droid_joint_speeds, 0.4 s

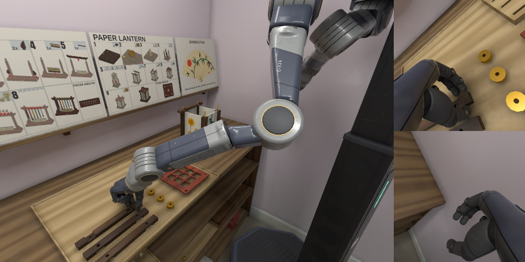R joints -97 75 139 131 -24 -33 -30, 302 -198 218, 0 0 -100, 83 -56 0, 34, tips 15 23 125, 24 71 126, 6 71 125, -10 40 67, -21 39 60. L joints -58 -37 94 55 76 -39 -59, 243 603 21, 0 0 -100, -94 -35 0, 24, tips 15 -27 125, 24 -66 125, 6 -66 126, -10 -40 66, -21 -39 59. Torso joints 726. Base. Camera -255 693 498, 76 -49 -41, -53 -85 3

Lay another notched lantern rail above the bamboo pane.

[0.00, 0.00, 0.00, 0.00, 0.00, 0.00, 0.00, 0.65, 0.000, 0.000, 0.000, 0.000, 0.000, 0.000, 0.000, 0.000, 0.000, 0.000, 0.000, 0.000, 0.000, 0.000, 0.000, 0.00, 0.00, 0.00, 0.00, 0.00, 0.00, 0.00, 0.97, 0.000, -0.005, -0.002, 0.000, 0.011, 0.000, 0.000, 0.012, -0.002, 0.000, 0.000, 0.000, 0.000, 0.000, 0.000, 0.000, 0.000, 0.000, 0.000]
